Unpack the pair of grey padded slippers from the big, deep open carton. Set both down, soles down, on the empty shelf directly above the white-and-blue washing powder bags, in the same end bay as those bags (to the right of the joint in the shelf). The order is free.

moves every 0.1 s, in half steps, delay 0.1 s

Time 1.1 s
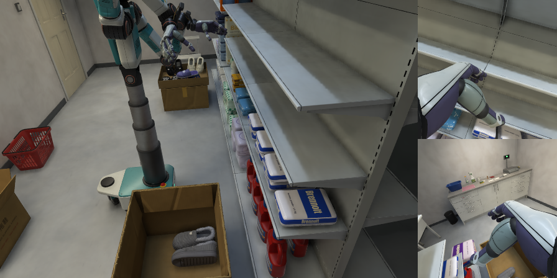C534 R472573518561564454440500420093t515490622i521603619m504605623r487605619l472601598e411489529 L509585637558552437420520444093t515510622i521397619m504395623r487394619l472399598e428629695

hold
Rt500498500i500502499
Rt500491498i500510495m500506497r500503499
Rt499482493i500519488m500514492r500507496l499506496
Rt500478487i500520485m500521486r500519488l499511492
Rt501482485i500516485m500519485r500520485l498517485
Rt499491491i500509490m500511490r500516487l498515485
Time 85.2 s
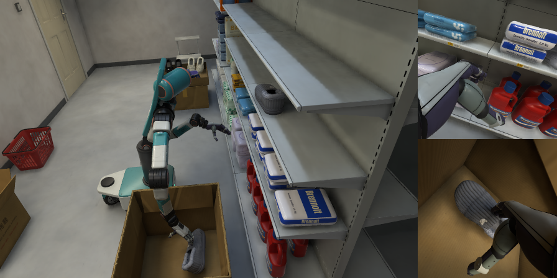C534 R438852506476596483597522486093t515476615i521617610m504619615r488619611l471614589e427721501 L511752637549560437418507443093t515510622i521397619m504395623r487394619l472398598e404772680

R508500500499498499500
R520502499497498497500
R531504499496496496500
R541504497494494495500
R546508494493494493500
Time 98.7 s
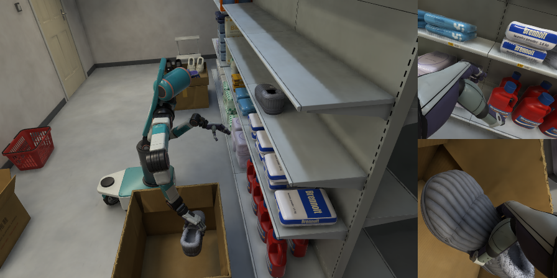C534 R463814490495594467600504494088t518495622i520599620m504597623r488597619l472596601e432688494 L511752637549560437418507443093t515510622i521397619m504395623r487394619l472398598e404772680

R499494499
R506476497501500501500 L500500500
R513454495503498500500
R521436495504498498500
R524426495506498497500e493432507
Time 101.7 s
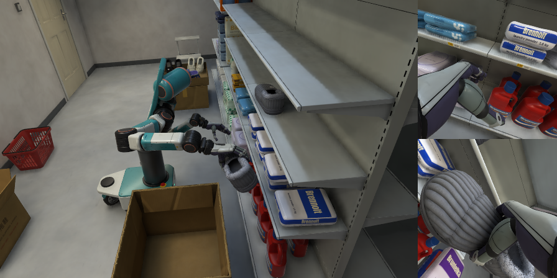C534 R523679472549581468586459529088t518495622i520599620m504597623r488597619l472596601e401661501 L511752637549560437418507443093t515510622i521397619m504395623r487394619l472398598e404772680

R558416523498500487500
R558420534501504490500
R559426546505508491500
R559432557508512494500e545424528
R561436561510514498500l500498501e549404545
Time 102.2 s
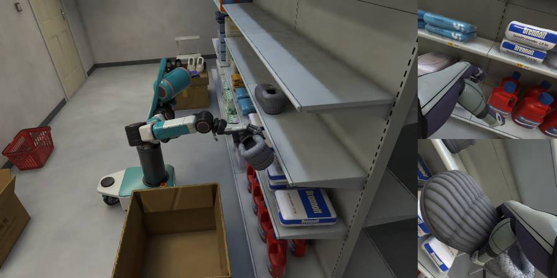C534 R539658481555577467584451525088t518495622i520599620m504597623r488597619l472596601e414654501 L511752637549560437418507443093t515510622i521397619m504395623r487394619l472398598e404772680

R569444564508514500500e562406551
R577452558509512502500e574420555 L500500500
R586464549507510504500e589438554
R594474543505508507500e603458551
R600486530503506511500l500499500e615480546
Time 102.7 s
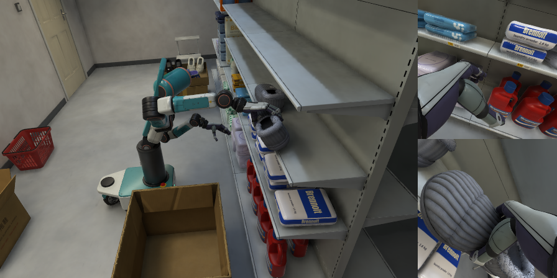C534 R560646496548582467588453511088t518495622i520599620m504597623r488597619l472596601e433631515 L511752637549560437418507443093t515510622i521397619m504395623r487394619l472398598e404772680

R599500520501504514500e621500543
R577520511499502518500l500501500e605514537
R548530506498500523500l499506497
R528528502497498521500
R521526503498498517500l499500500e549522515
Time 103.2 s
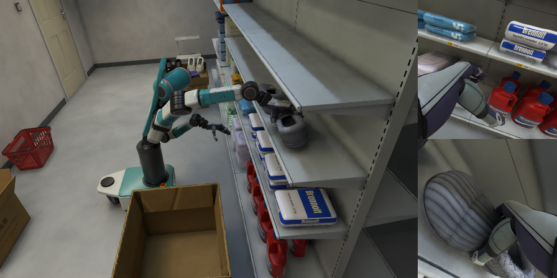C534 R580651500531589467595470508088t518495622i520599620m504597623r488597619l472601599e462631526 L511752636548560437418507443093t515510622i521397619m504395623r487394619l472398598e404772680

R513520501499500513500l500499500e537520510
R507514501499500510500
Rl500502499
R500502500l500503499
hold
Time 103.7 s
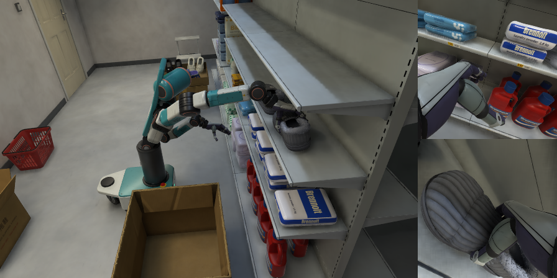C534 R583655501523591466597479509088t517495622i520599620m504597623r488597619l472603598e472636529 L512752637549560437418507443093t515510622i521397619m504395623r487394619l472398598e404772680

R498500496l500499501
hold
R499500499l499497502
hold
hold
hold
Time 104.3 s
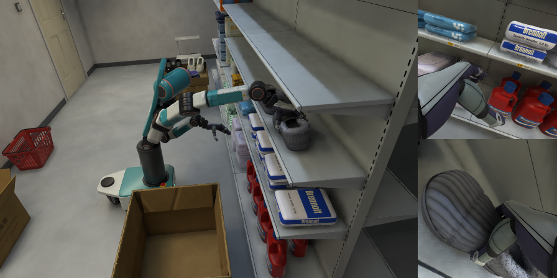C534 R583655500523591466597479509088t517495622i520599620m504597623r488597619l472602598e472636529 L511752637549560437418507443093t515510622i521397619m504395623r487394619l472398598e404772680

hold
hold
hold
hold
hold
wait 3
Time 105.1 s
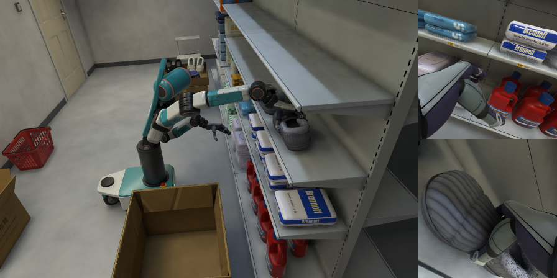C534 R583655501523591466597479509088t517495622i520599620m504597623r488597619l472602598e472636529 L511752637549560437418507443093t515510622i521397619m504395623r487394619l472398598e404772680

hold
hold
hold
hold
hold
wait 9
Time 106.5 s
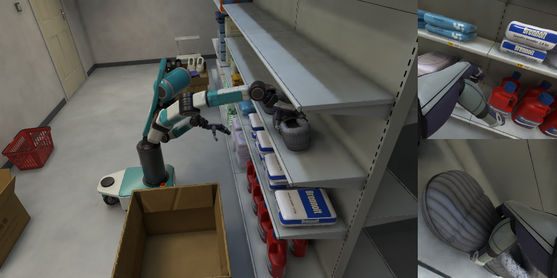C534 R583655501523591466597479509088t517495622i520599620m504597623r487597619l472602598e472636529 L511752637549560437418507443093t515510622i521397619m504395623r487394619l472398598e404772680

hold
hold
R499498499
hold
hold
R501500501
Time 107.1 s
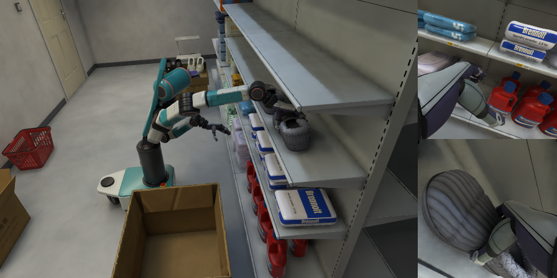C534 R583655500523591466597479509088t518495622i520599620m504597623r488597619l472602598e471636529 L511752636548560436418507444093t515510622i521397619m504395623r487394619l472398598e404772680

hold
hold
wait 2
R497500497
hold
hold
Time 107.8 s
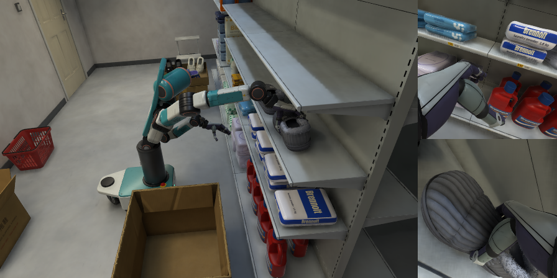C534 R583655501523591466597479509088t518495622i520599620m504597623r488597619l472602598e472636529 L512752637549560437418507443093t515510622i521397619m504395623r487394619l472398598e404772680

hold
hold
hold
hold
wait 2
L499498499
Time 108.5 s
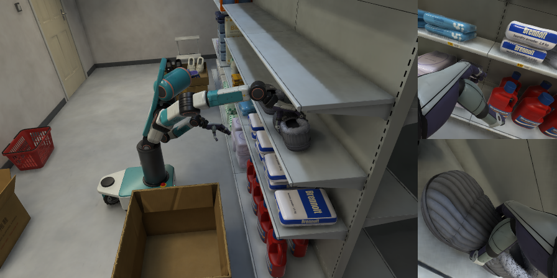C534 R583655500523591466597479509088t518495622i520599620m504597623r488597619l472602598e472635529 L512752637549560437418506443093t515510622i521397619m504395623r487394619l472398598e404772680

R500500500
R501500499
R500500497
hold
hold
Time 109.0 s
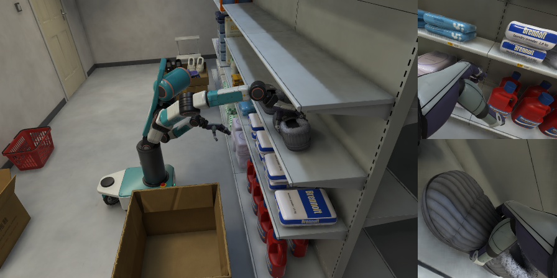C534 R583655500523591466597479509088t518495622i520599620m504597623r488597619l472602598e472636529 L511752637549560437418507443093t515510622i521397619m504395623r487394619l472398598e404772679

hold
hold
R501500501
hold
hold
hold
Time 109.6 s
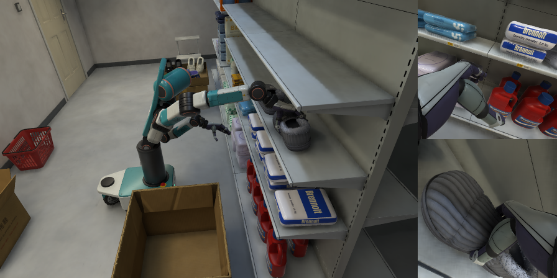C534 R583655500523591466597479509088t518495622i520599620m504597623r488597619l472602598e472636529 L511752637549560437418507443093t515510622i521397619m504395623r487394619l472398598e404772679

hold
hold
L499498501
R500502500
R500502500500500500500
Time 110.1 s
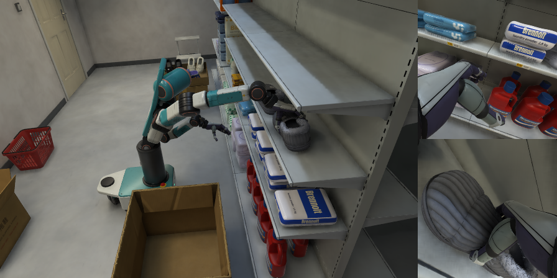C534 R583655500523591466597479509088t518495622i520599620m504597623r488597619l472602598e471636529 L511752636548560436418507444093t515510622i521397619m504395623r487394619l472398598e404772680

Rt497514502i501497501m500502499r500503500l500502499
Rt495497500i501509496m500513495r500513496l499507495
R500500500t497485495i501512493m500515494r500517494l499511492
Rt501484493i501514491m500516493r500516493
Rt499487493i501509493m501512495r500511495l499506494
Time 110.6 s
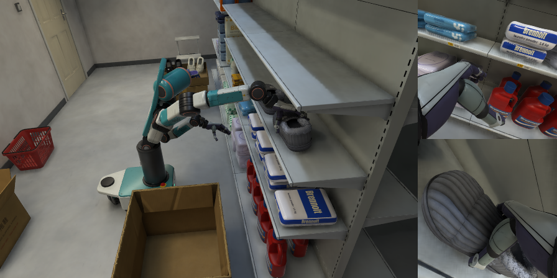C534 R583655501522592466598480509093t516483619i521612614m504610618r487612614l472611591e472636529 L512752637549560437418507443093t515510622i521397619m504395623r487394619l472398598e404772680

R498500496t496492494i500507495m500506497r500505498
Rt497497497i500501499m500502499l500501499
Rt500501500i500499501
R496492499500500494500i500498502r500499500l500499501
R491488498500500492500
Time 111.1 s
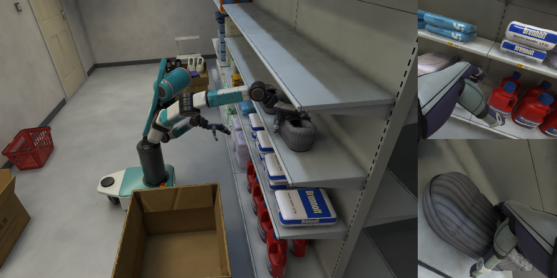C534 R583655500523591466597479509093t511476615i521618609m504619614r488620611l471615588e472636529 L512752637549560437418507443093t515510622i521397619m504395623r487394619l472398598e404772680

R489484500501500487500
R492482500501500482500
R493478499500502476500 L499498499
R493476499503502473500
R491472498503500470500
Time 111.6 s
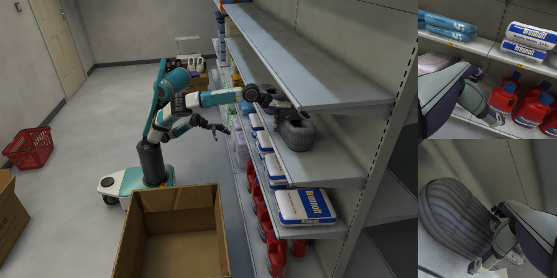C534 R582651500536587466593465508093t515477616i521617610m504619614r488619611l471614589e463633524 L511752637549560437418507443093t515510622i521397619m504395623r487394619l472398598e404772680

R486470498503500467500
R460476499502500472500e432476489
R428480496501498482500e407474485
R406486495501498490500e399490477
R402498494e397502476
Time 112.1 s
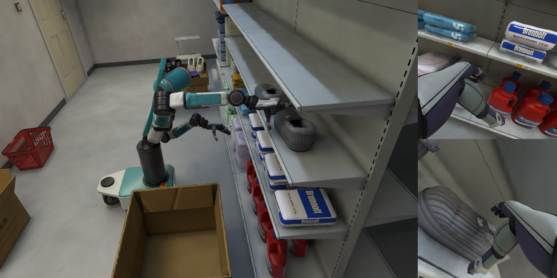C534 R571643499558575468581441508093t515477616i521617610m504619614r488619611l471614589e445628520 L511752637549560436418507443093t515510622i521397619m504395623r487394619l472398598e404772679

R401504496e401508480
R398498496 L499498501
R406500495
R416502494
R428500496
